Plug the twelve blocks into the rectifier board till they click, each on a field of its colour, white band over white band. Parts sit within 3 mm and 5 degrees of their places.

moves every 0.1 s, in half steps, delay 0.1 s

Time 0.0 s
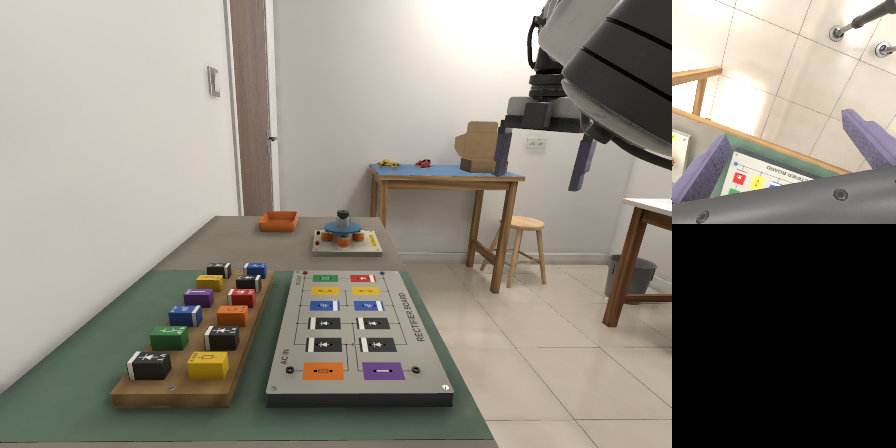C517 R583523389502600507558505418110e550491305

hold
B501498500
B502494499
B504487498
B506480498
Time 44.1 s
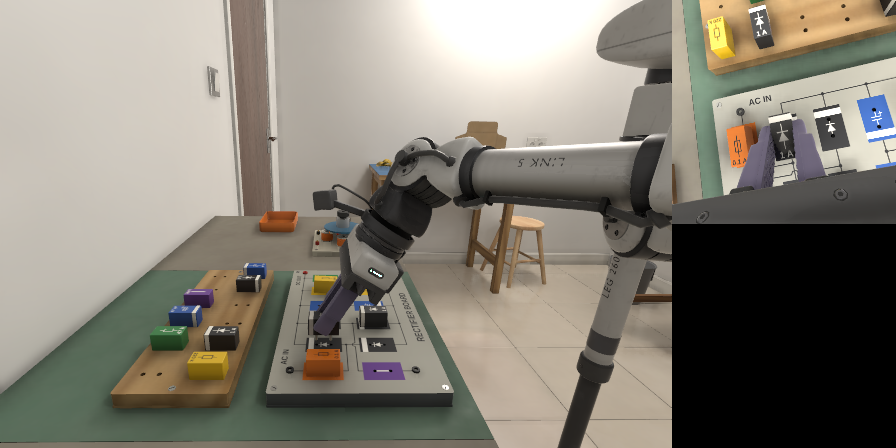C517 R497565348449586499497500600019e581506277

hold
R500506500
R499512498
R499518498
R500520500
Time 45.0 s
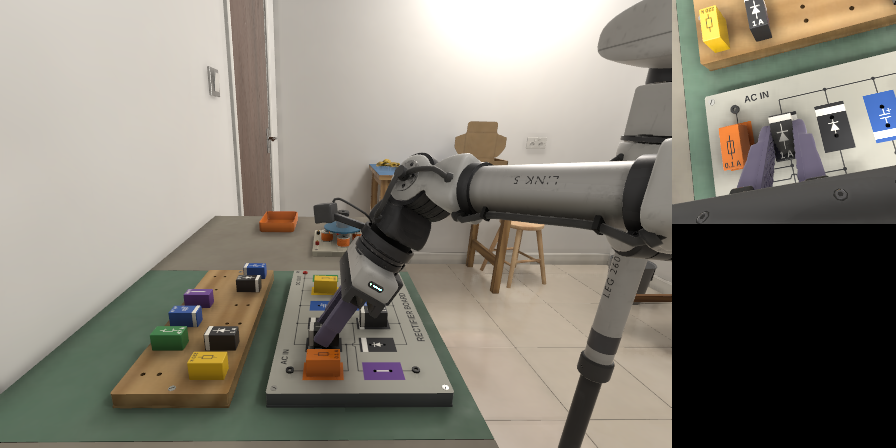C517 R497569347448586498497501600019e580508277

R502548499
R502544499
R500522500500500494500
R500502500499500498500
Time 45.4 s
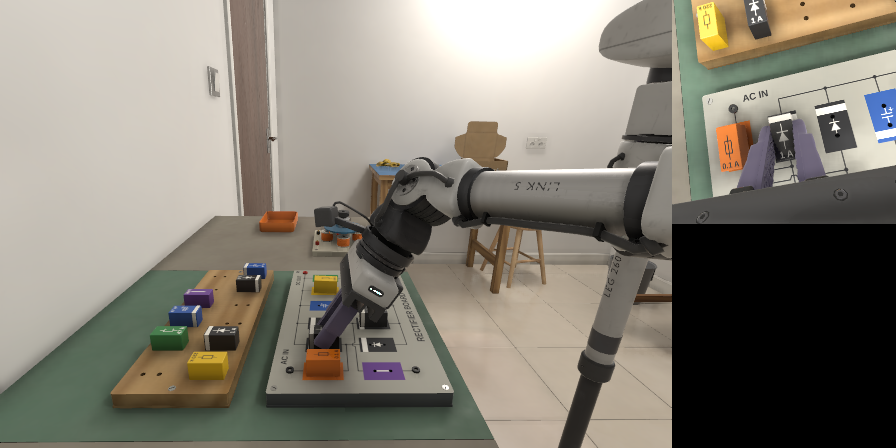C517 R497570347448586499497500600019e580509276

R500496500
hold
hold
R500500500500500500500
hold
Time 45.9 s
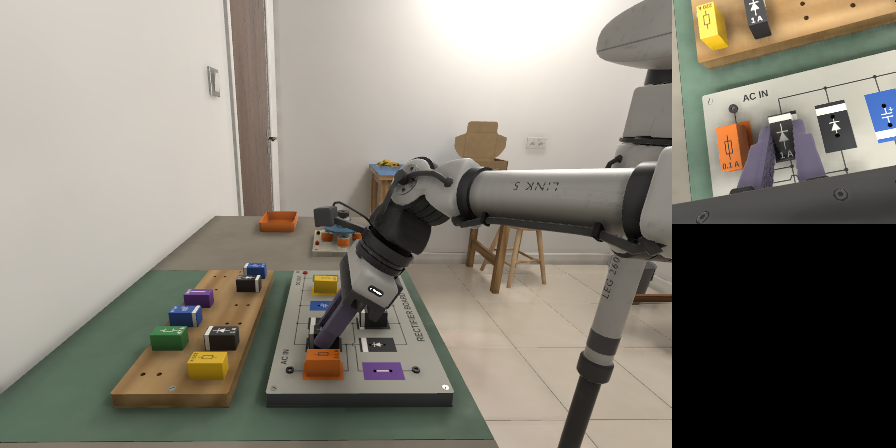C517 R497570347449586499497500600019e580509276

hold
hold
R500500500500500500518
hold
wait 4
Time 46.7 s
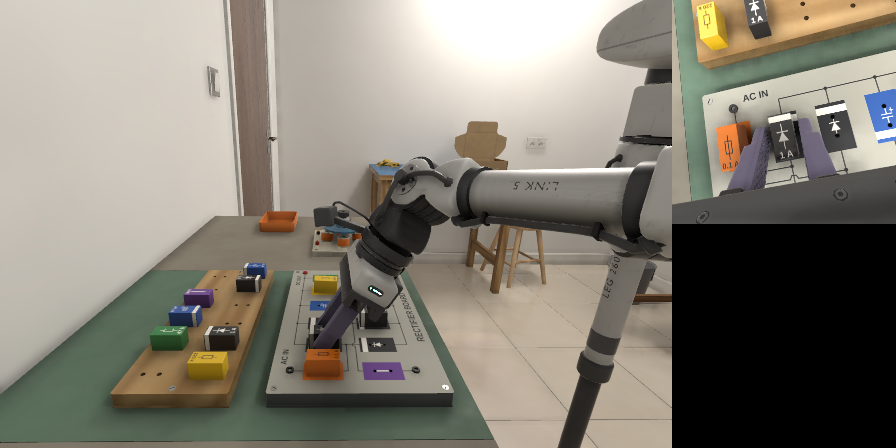C517 R497570347448586499497500600037e580509276

R500498500
R500480500
R498456501
R484444500
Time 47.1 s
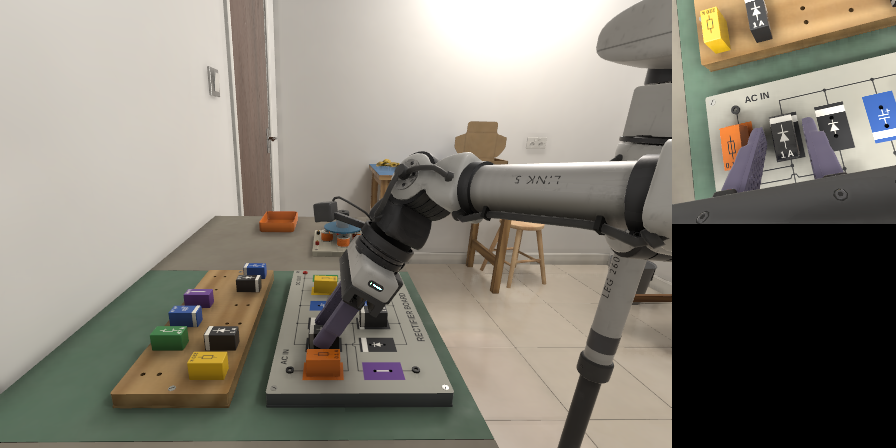C517 R497567347448586499497500600037e581508276

R465446500
R435464497
R410482496
R396496498
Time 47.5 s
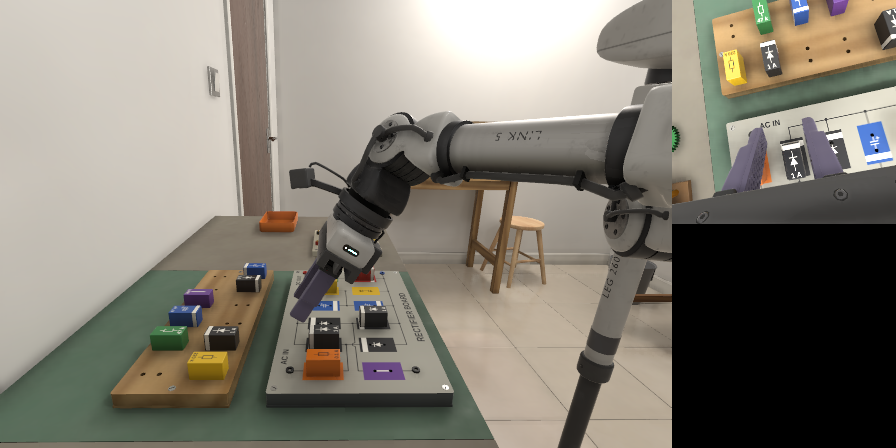C517 R488558347449586499498500600037e578504279

R391500497
R389500498
R389502498
R398504497
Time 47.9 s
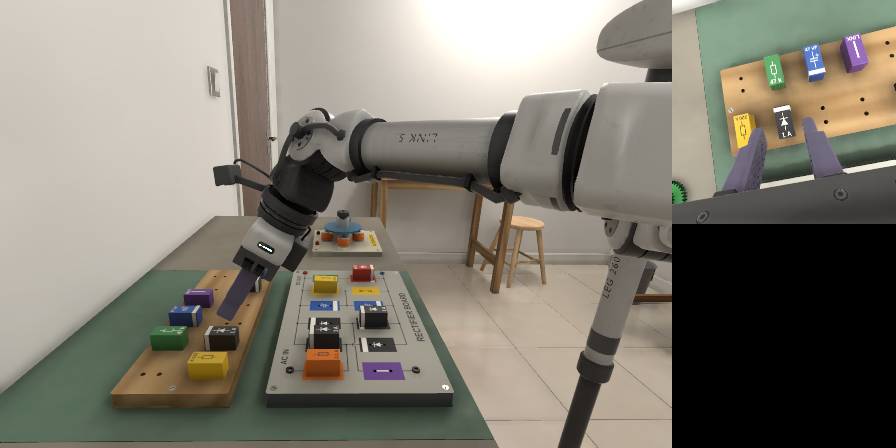C517 R468557346449586499498500600037e563506285

R410508496498500501500
R431516497
R454524498
R477520498
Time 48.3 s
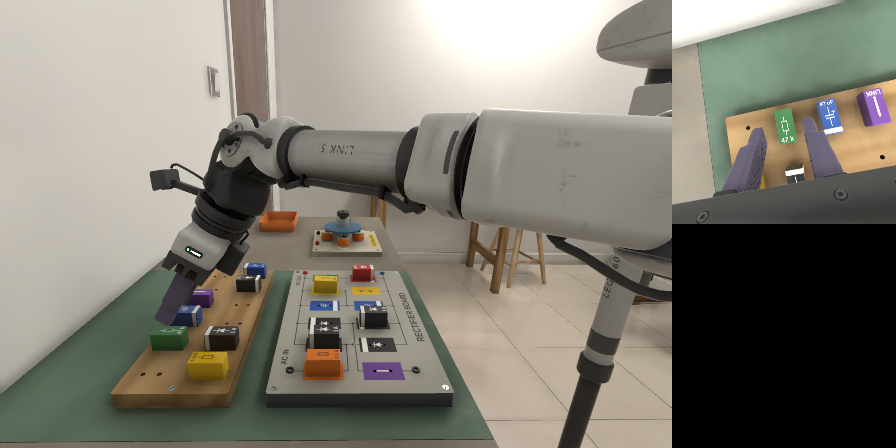C517 R448559346449586499498500600037e551509293

R492508500
hold
hold
R500522500
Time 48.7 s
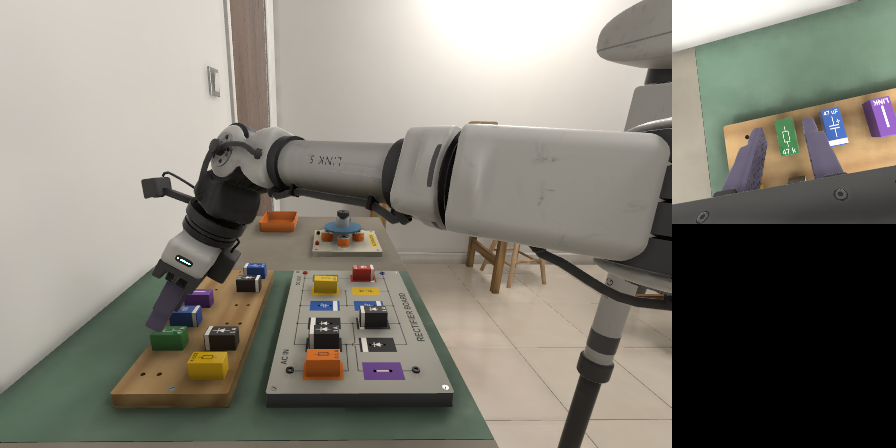C517 R446561346449586499498500600037e550511294

R501542498501500502500
R502546499
R500532500
R501518502
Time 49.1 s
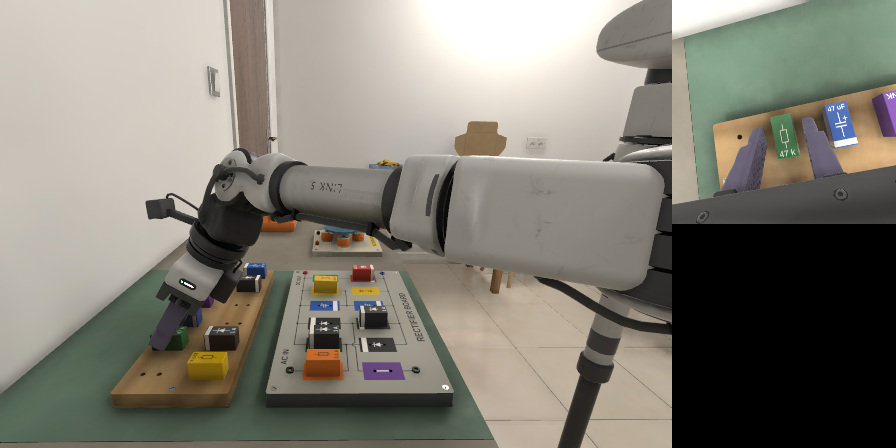C517 R446567345448585499498500600037e550514293

hold
R500500500
hold
hold
hold
R500500500500500500463
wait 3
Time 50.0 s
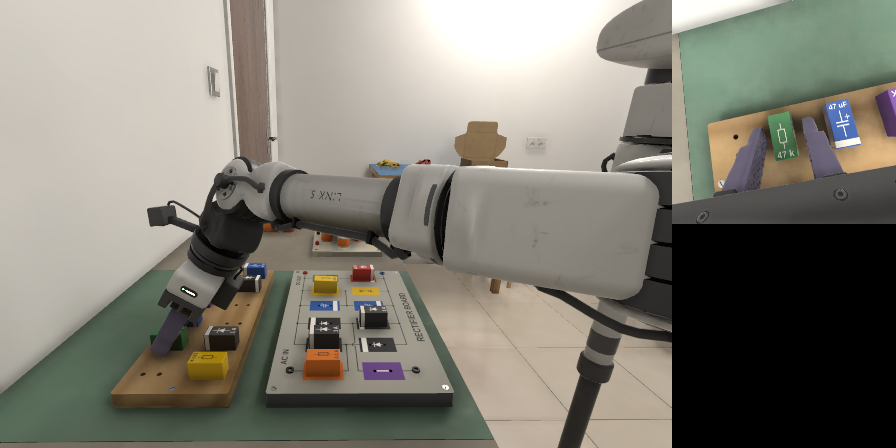C517 R446570345448585499498500600037e549515293

hold
hold
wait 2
R500488500
R500468500
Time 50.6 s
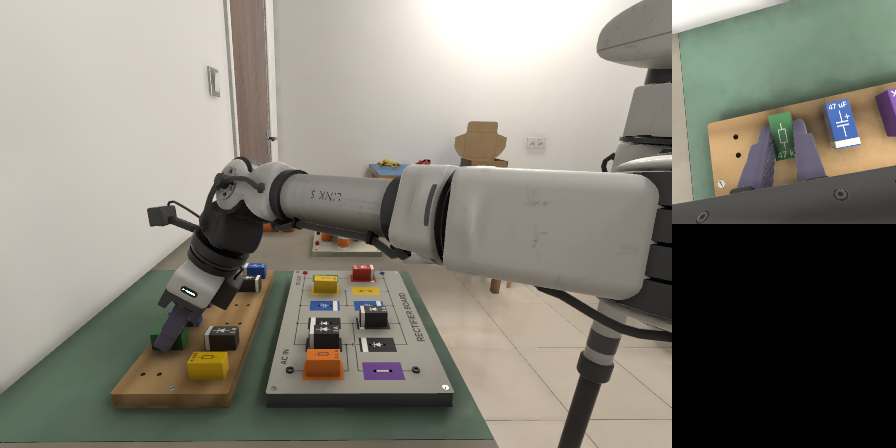C517 R446570345448585499498500600019e549515293

R505450505
R514442513
R529448531
R549464551
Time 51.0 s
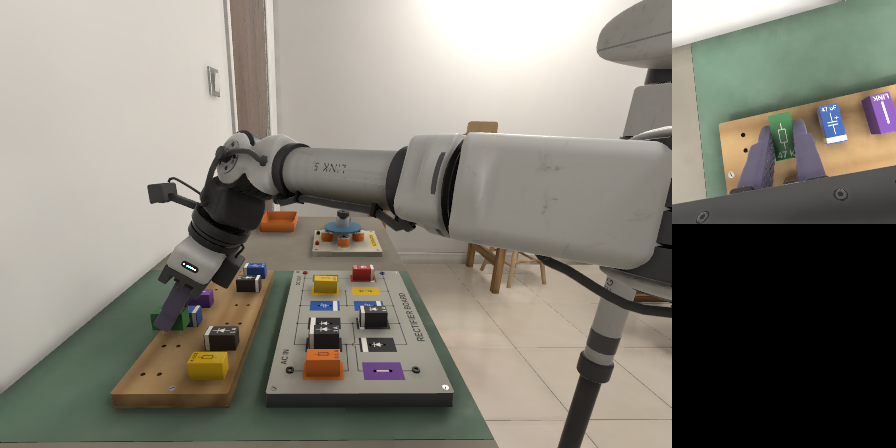C517 R448561347448585499498500600019e550511293

R562482566
R567494570
R568498572
R568500572502500499500
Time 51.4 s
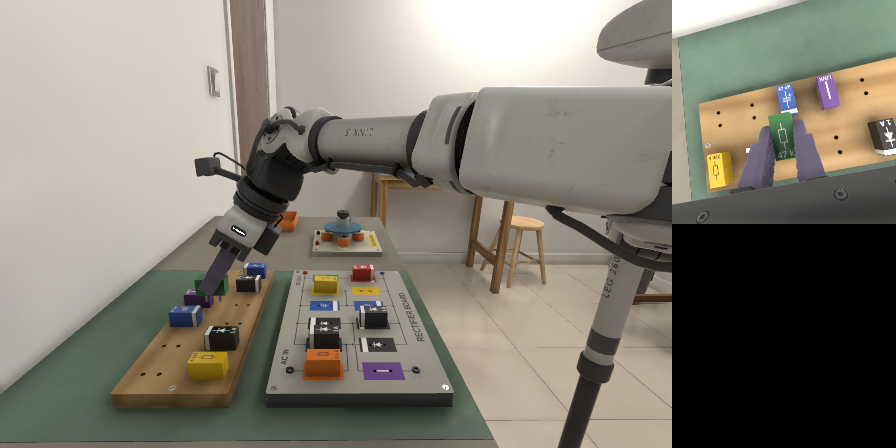C517 R459556359448585499498500600019e552505294

R568500572
R568500572
R570500572e479498522
R570500572e472514525
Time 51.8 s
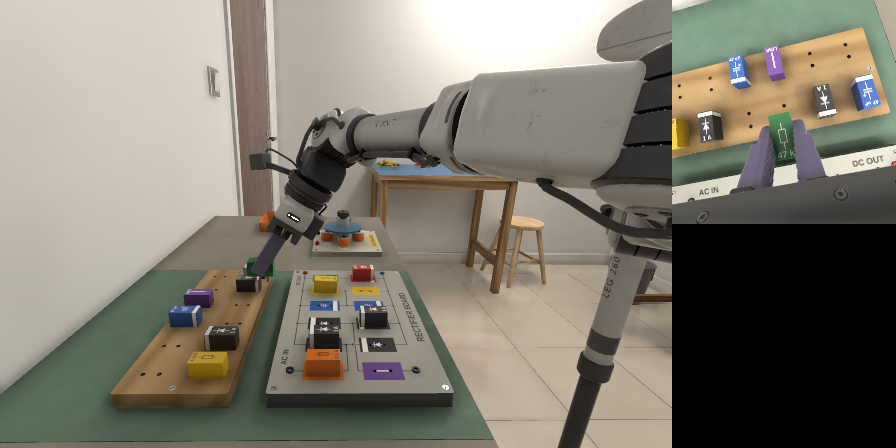C517 R473556374448585499497500600019e550501297

R568500572e471506529
R568502572e469494538
R564512565e470490542
R555528557
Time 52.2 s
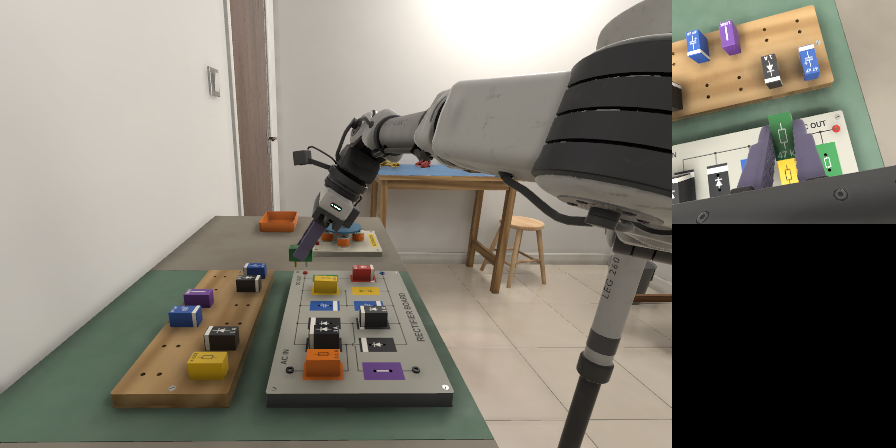C517 R487556389448585499497500600019e544502303

R538540541
R521540523
R508530506
R502514501
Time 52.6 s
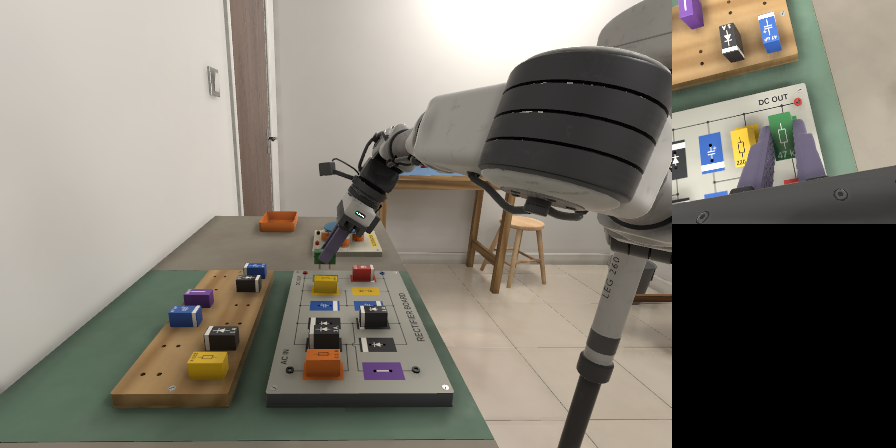C517 R496563397448585498497500600019e539503310

R500504500
hold
hold
R497506497
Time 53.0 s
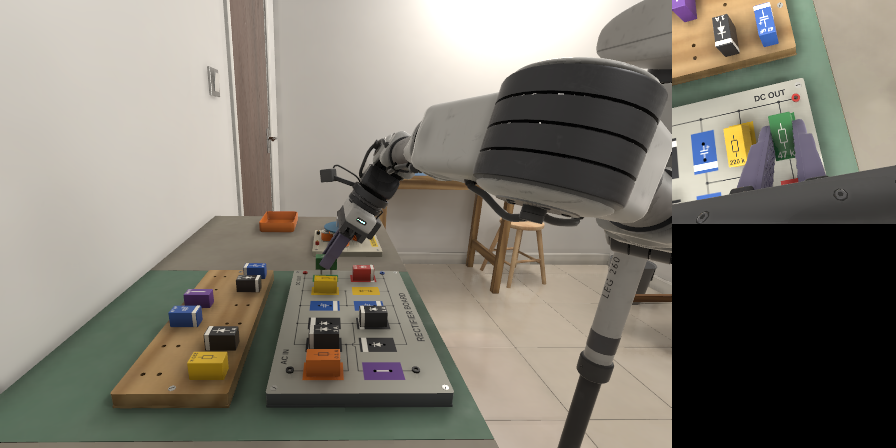C517 R496565398448585499497500600019e538504310

R496512495
R497518497
R499520498498500501500
R500528500498500499500
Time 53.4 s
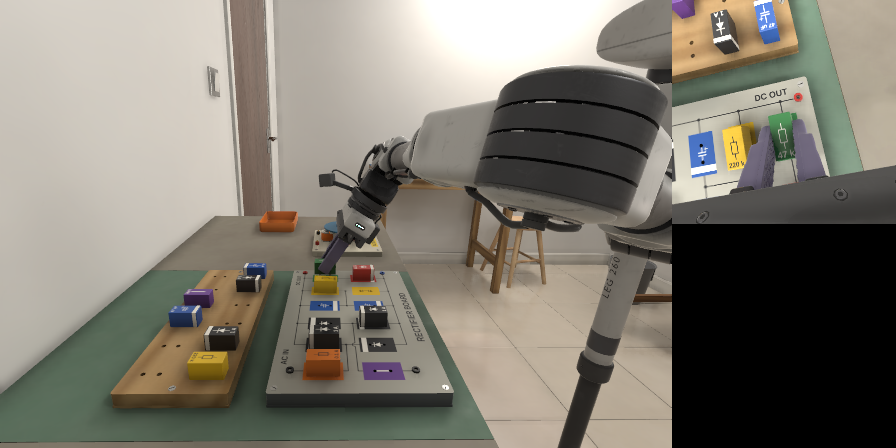C517 R496567397448585499497500600019e538505309

R500538500499500496500
R500544500500500494500
R501554498
R499550498500500492500
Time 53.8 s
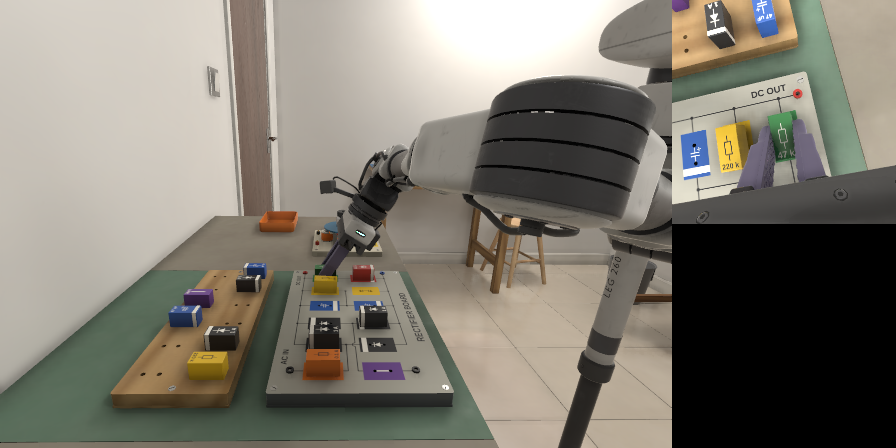C517 R496570397448585498497500600019e537506310

R501544498
R499524498498500494500
R499502498499500498500
R499498498
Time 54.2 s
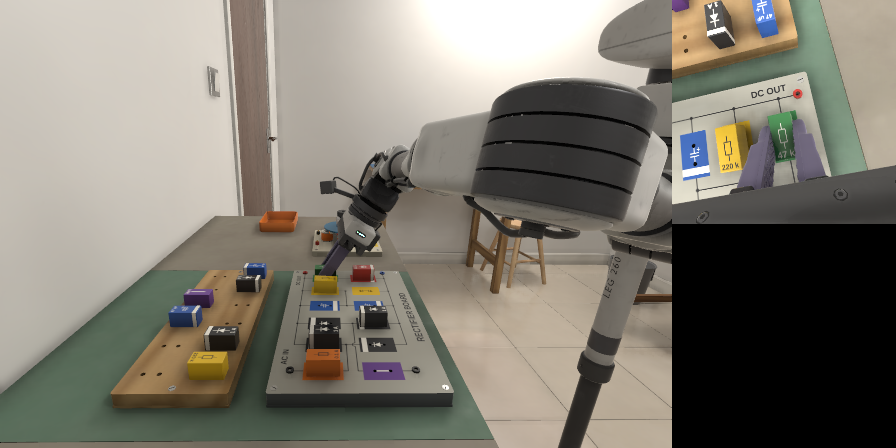C517 R496570397447585498497500600019e537506310

R500496500
hold
hold
R500500500500500500500
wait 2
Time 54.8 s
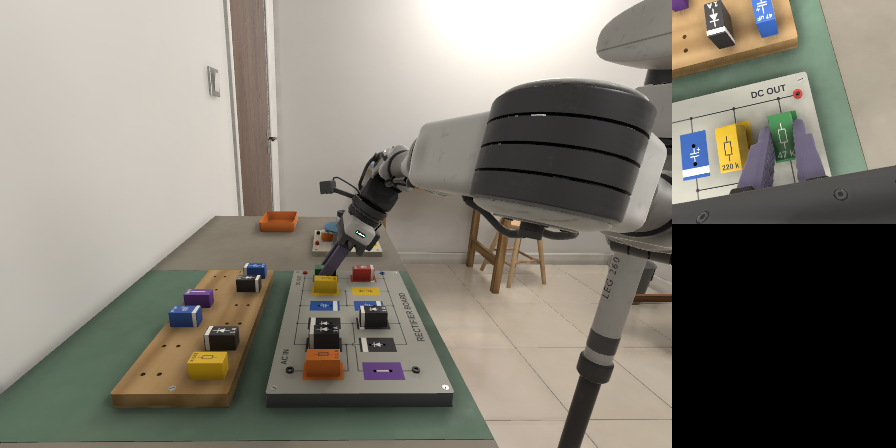C517 R496570397448585499497500600019e538506310

hold
R500500500500500500518
hold
hold
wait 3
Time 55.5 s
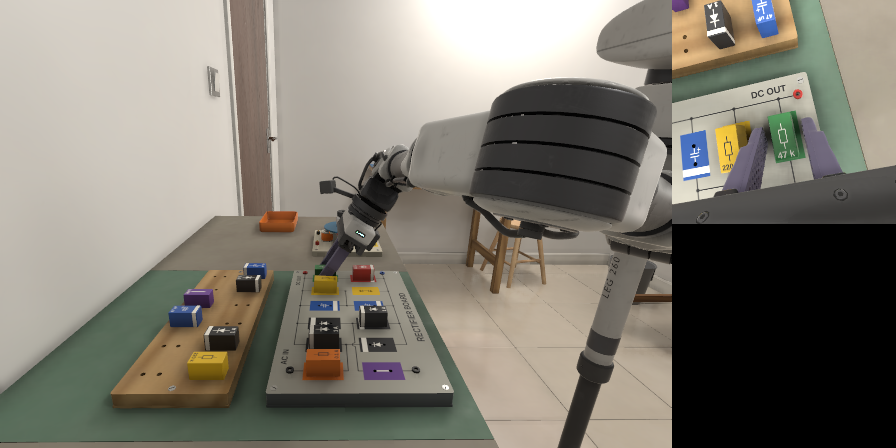C517 R495570397448585499497500600037e538506310

R500492500
R499468498
R493450498498500494500
R477446500499500482500
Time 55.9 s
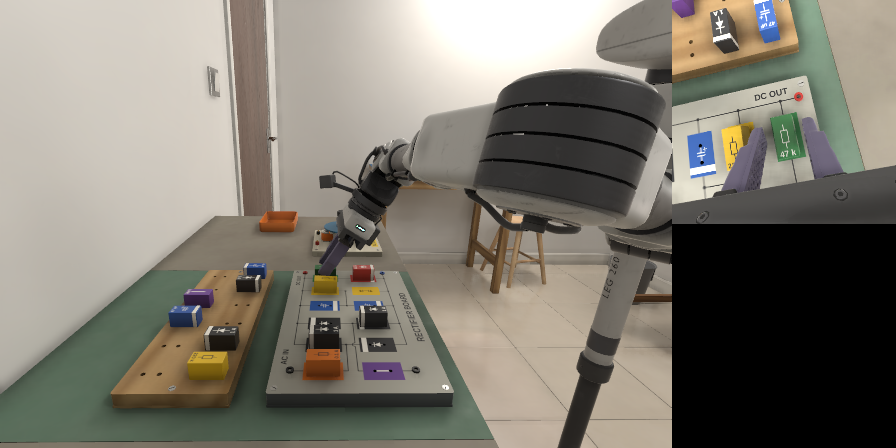C517 R495566397448585499497500600037e538505309

R457458502500500471500
R437476503501500466500
R422492503500500465500
R416500503500500465500
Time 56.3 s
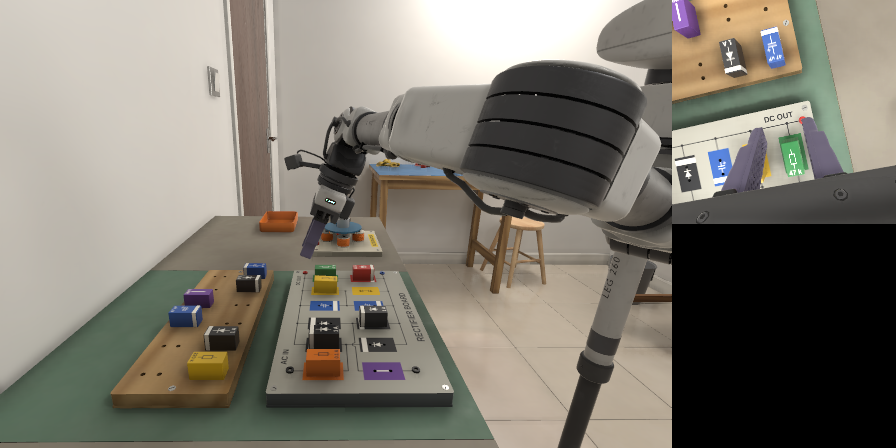C517 R486558397466594499498500600037e537503312

R416506503499498465500
R419508502499498467500
R430512503500500471500
R449522502500500477500
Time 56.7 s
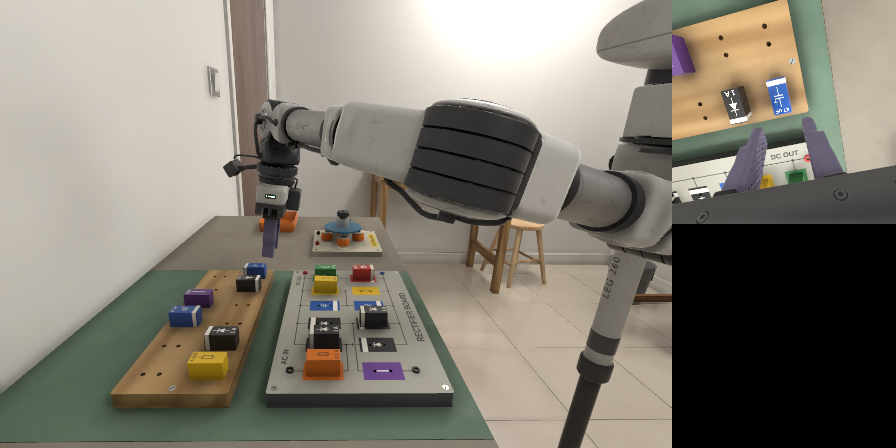C517 R469559398491600499497500600037e529508325

R469522500500500485500
R487514499
hold
hold
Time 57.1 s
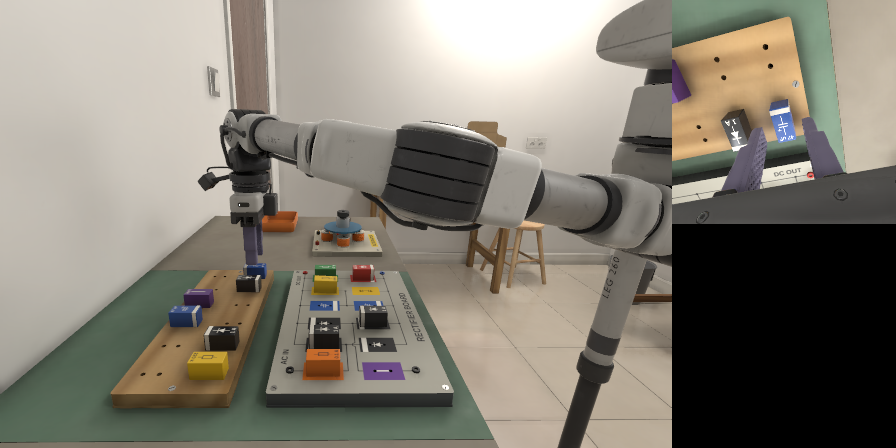C517 R463563398500600500498500600037e525512333

hold
R498520499
R499538498
R499544498
